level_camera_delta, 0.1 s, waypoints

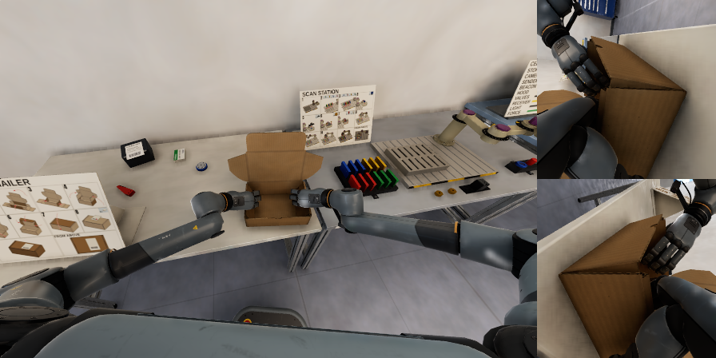R 142 618 419, -2 74 67, -100 1 -4, 42, tips 17 17 124, 26 76 124, 6 76 125, -15 76 121. L -89 620 409, -2 75 67, -100 1 -3, 42, tips 17 -18 124, 26 -77 125, 6 -76 125, -15 -76 121. Base. Head 4 50. Camera 665, 0 76 65, 100 0 0

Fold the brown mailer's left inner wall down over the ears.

R500507500496499498492t500506500i500501500m500493500r500493500 L501506500496500502492t500494500i500500500m500505500r500507500 B500500500 E497500
